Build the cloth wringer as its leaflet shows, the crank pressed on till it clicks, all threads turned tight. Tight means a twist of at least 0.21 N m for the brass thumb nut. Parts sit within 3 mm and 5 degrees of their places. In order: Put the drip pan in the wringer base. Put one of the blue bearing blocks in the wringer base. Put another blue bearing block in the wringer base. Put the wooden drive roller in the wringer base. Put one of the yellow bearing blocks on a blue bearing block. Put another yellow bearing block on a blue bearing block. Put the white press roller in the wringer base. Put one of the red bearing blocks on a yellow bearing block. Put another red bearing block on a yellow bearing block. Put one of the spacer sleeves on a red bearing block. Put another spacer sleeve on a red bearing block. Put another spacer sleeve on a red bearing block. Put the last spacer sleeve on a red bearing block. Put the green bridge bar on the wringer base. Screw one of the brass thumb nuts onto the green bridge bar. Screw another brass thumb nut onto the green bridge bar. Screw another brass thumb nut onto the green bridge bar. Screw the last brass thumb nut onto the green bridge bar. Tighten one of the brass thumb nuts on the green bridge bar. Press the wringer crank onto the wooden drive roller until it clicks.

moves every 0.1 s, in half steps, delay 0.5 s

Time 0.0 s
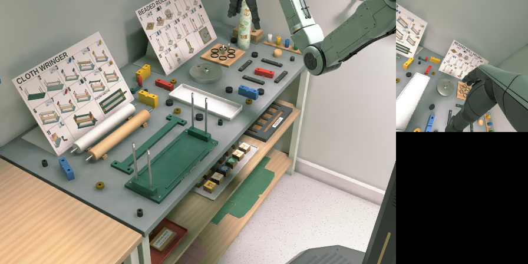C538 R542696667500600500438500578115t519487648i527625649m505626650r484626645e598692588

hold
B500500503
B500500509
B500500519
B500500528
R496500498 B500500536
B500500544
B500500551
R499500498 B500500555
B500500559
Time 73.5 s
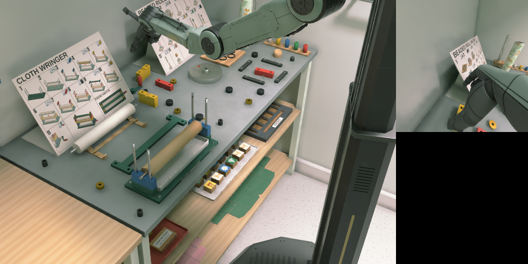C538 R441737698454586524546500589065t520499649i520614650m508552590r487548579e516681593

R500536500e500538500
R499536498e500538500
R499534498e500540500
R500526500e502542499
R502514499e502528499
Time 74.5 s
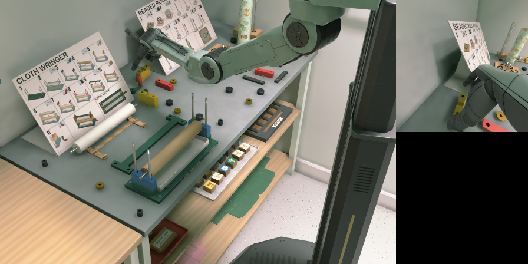C538 R441757697454586524546500589065t520499649i520614650m508552590r487548579e516703593

R502516499500502500500
R500530497
R500538497
R500538500
R500532500
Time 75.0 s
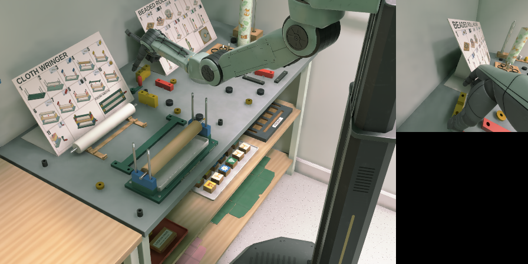C538 R441758697454586524546500589065t520499649i520614650m508552590r487548579e516704593

R502522499
R500512497
hold
R500500500
hold
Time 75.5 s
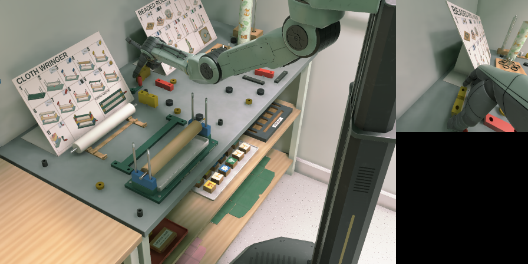C538 R441767697455586524547500588065t520499649i520614650m508552590r487548579e515703594

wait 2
Rt500504500i500496500
Rt500505500i500495500
Rt500505500i500495500
Rt500505500i500495500
Rt500505500i500495500
Rt500505500i500495500
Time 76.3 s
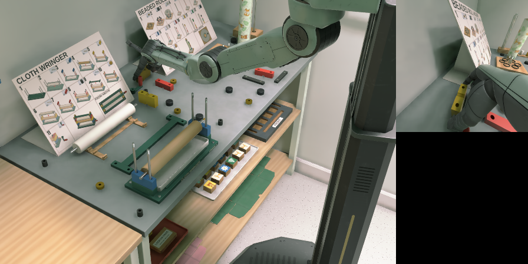C538 R441769697455586524547500588065t520499649i520614650m508552590r487548579e514702594

Rt499500500i500499500
Rt500505500i500494500m500500499
Rt500511500i501488500m500500496r500500497
Rt500516500i501484500r500500496
Rm500500496
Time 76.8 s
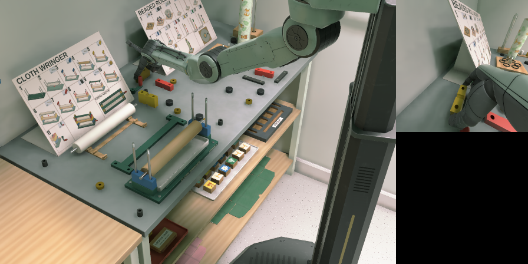C538 R441769697455586524547500588054t520506649i520606650m508552590r487548579e514702594

Rt501518499i501483499m500500496r500500497
Rm500500496r500500497
Rt501517499m500500496r500500497
Rm500500496r500501497
R500494500m500500496r500501497
R500482500e498482501
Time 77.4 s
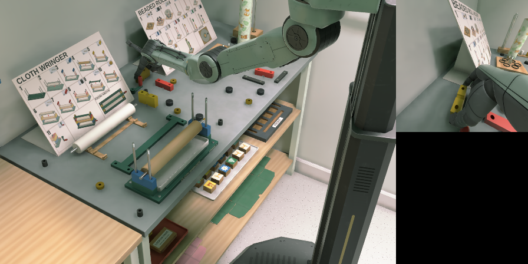C538 R441769697455586524547500588051t519508649i519604650m508552585r487548576e514702594

R500466500m500501497r500501497e498462501
R500452500500500500500e498454501
R502448499e502460499
R502448499r500502499e502462499
R502452499e502460499
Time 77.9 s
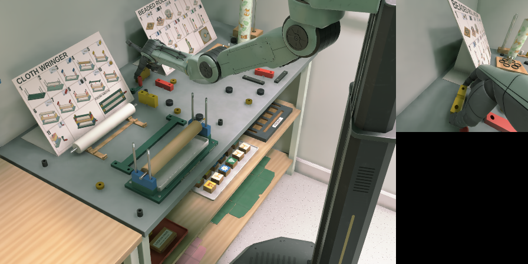C538 R441768697455586524547500588051t520508649i519603650m508553578r487549571e514702594

R500460500e498454501
R500474500e495454504
Re497476503
hold
hold
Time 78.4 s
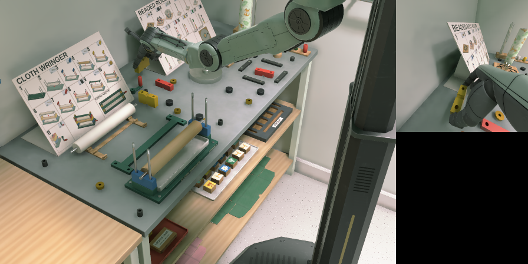C538 R441755697455586524547500588051t520508649i519603650m508554576r487551568e514691594

hold
hold
R507494489500496500500
R512488477500490500500
R516488473500488500500
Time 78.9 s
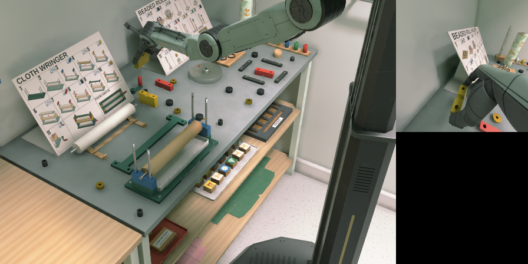C538 R441750697455586524547500588051t520508649i519603650m508554576r487552567e514683594

R520486470501488502500
R522484464501486502500
R525482458500482500500
R526480457498480501500
R528480450498478501500
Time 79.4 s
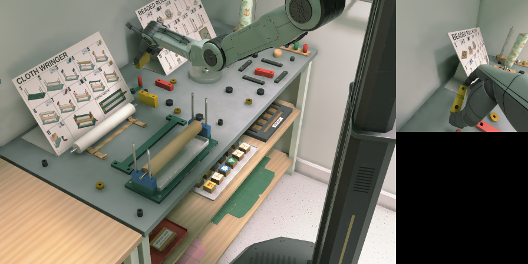C538 R443749694454586522542500591051t520508649i519603650m508554576r487552567e518689591

R533476440500476500500
R540472435500474500500
R542468428498468501500
R546466422498466501500
R549466419500466500500
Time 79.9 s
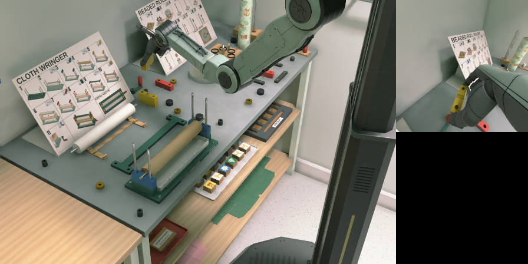C538 R450744683450586514528500596051t520508649i519603650m508554576r487552567e529704581

R548466418499464498500
R547466419497464500500
R545466417498464501500
R548466418498464501500
R548466418497464500500
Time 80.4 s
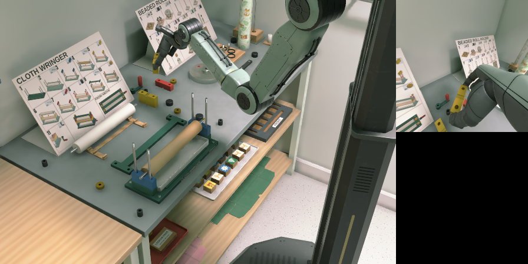C538 R461736662448586501500499600051t520508649i519603650m508554576r487552567e544716569

R547466419497464500500
R547466419497464500500
R545466417497462500500
R545466417497462500500
R547468419497464500500
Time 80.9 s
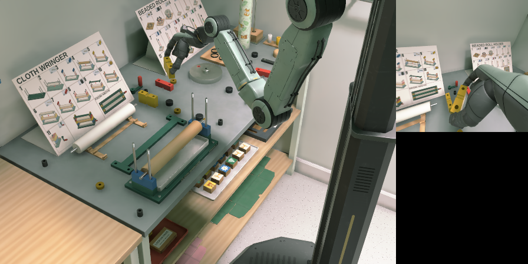C538 R475726638451586484468499595051t520508649i519603650m508554576r487552567e556722558

R548474418497464500500
R548482415496464498500
R544492419497464497500
R532512442499472498500
R520526465497484500500
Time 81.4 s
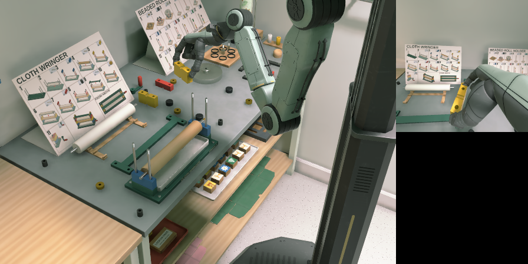C538 R488716614459586469438499578051t520508649i519603650m508554576r487552567e563724551

R508520485
R502508499497498500500
hold
hold
hold
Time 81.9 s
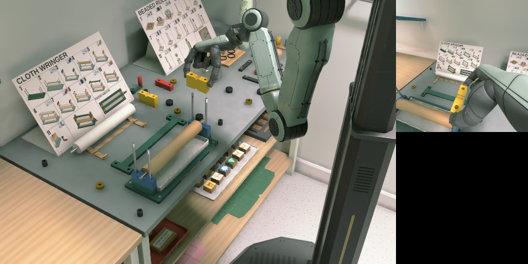C538 R500715594470586459418499557051t520508649i519603650m508554576r487552567e567725544

hold
R499500498500498497500
R499502498500496497500t500517500
R500506500500498497500
R500508500
R500508500
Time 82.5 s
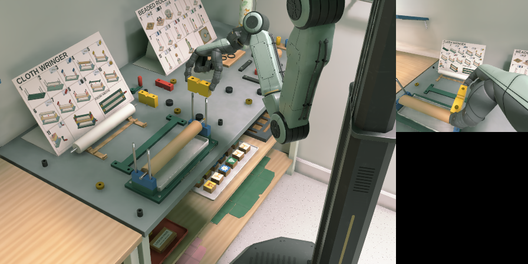C538 R501717593471585457417500556051t520508649i519603650m508554576r487552567e568725542

R500508500
R500510500
R500510500
R500508500
R500508500
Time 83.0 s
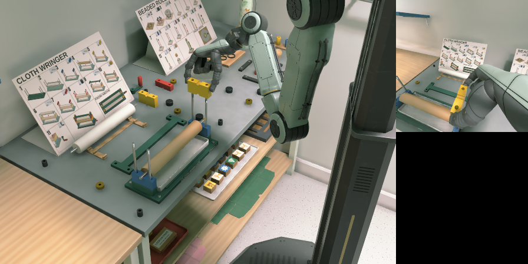C538 R501718593473586457416501555052t519508649i519603650m508554576r487552567e568725543

R500506500
hold
hold
R500504500
R502518499
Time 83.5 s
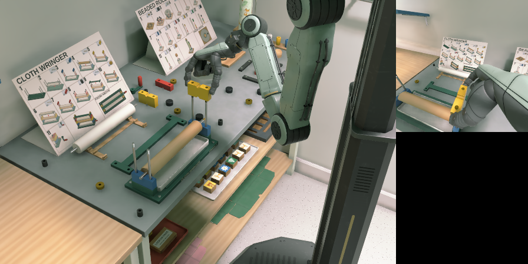C538 R501721593473586457416501555052t519508649i519603650m508554576r487552567e569726541

R502536499
R500552500
R500560500
R500562500
R502562499
R502560499
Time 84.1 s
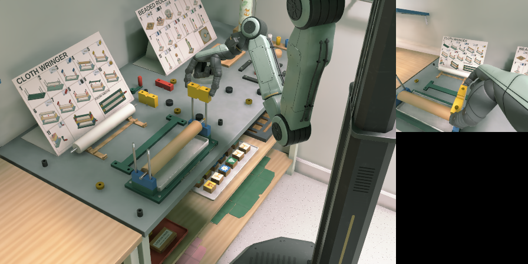C538 R501724593473586457416501555051t519508649i519603650m508554576r487552567e570726539

R500556500
R500544500
R502528499
R502514499
hold
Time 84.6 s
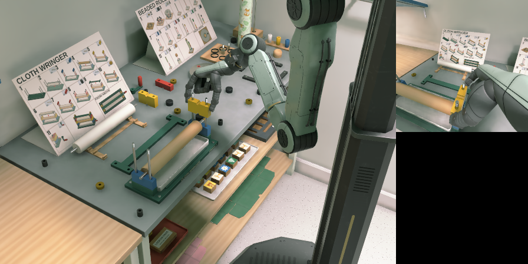C538 R501740593473586456416502554051t519508649i519603650m508554576r487552567e573726531

hold
R500500500t501509500i501491500
Rt499500500i500499500
Rt500499500i500501500
R500498500
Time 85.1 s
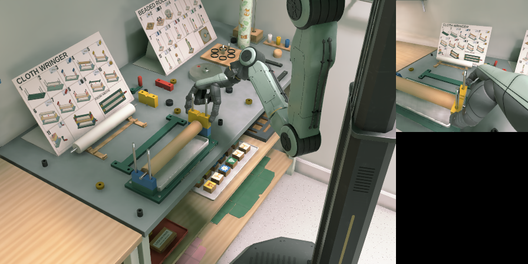C538 R501750593473586457416501555051t519508649i519604650m508554576r487552567e574726527

Rt500499500i500501500
Rt500499500
R500500500t500495500i500505500m500500501r500500501
Rt500492500i500508500m500499506r500498505
Rm500500507r500499506
Rt500497499m500500507r500499506
R500496500m500500507r500499506
R500474500m500499506r500498505
R500448500r500498504
R500422500m500500502r500499502
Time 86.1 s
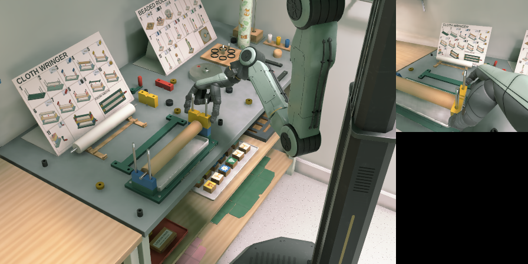C538 R501750593473586457416501555061t519501649i519611650m508553578r487551569e574726527

R498402501
R492394506
R484404516
R464442541
R445484565
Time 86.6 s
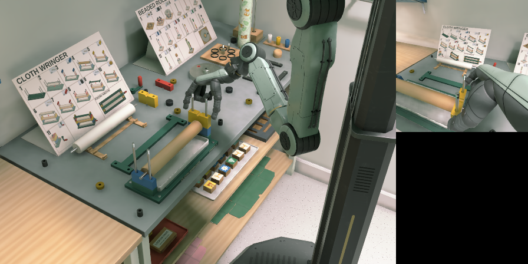C538 R501744593473586457416501555065t519499648i519614649m508552589r487548578e574726529

R435516575t500500501
R434534577
R434542574501500502500
R437544574
R437544574
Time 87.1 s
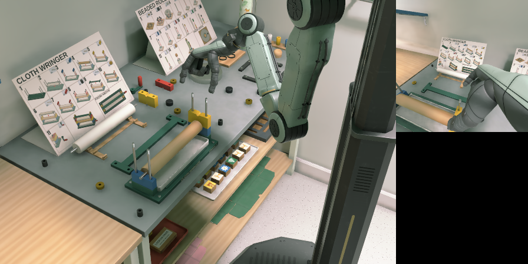C538 R497720597473586457416501555066t519498648i519614649m508552589r487548579e567725546

R435544575
R435544575
R437544574
R440544572
R443544569
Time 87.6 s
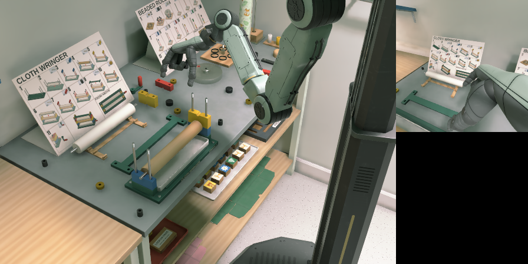C538 R479728618474586456416502554066t519498649i519614649m508552589r487548579e557721563

R451548560
R460556549504504502500
R467560538
R481560524
R492554512
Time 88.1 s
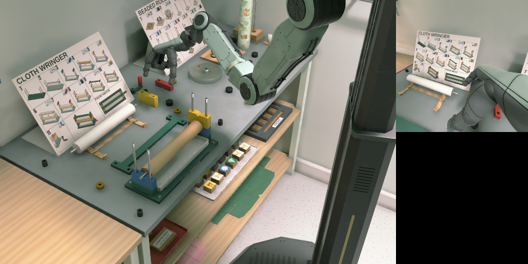C538 R463739636474586455416502554066t519498649i519614649m508552589r487548579e546712579

R498532504
hold
R502502499501500502500
hold
hold
